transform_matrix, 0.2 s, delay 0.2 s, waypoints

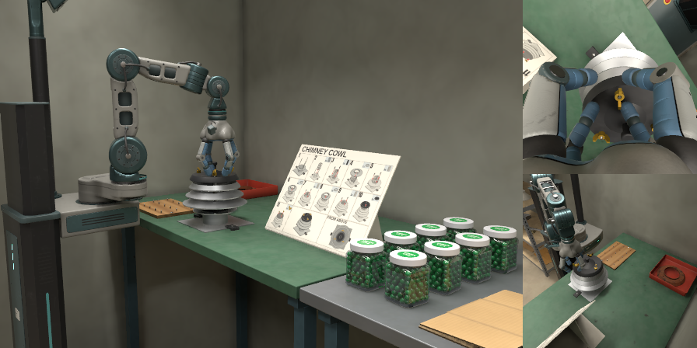R 344 -274 191, 0 0 -100, 0 100 0, 52, tips 0 -35 157, 35 0 158, 0 36 158, -36 0 157. Base. Camera -610 -1707 437, 61 78 -15, 78 -62 -1
matrix: -1.000 -0.001 0.000 0.344 -0.001 1.000 -0.002 -0.274 0.000 -0.002 -1.000 0.191; gripper: 0.052; thumb: 0.000 -0.035 0.157; index: 0.035 0.000 0.158; middle: 0.000 0.036 0.158; ring: -0.036 0.000 0.157
base: 0.000 0.000 0.000

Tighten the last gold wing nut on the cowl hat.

matrix: -1.000 0.005 -0.002 0.352 0.005 1.000 -0.003 -0.308 0.002 -0.003 -1.000 0.191; thumb: 0.000 -0.036 0.157; index: 0.034 0.000 0.157
base: 0.000 0.000 -0.001
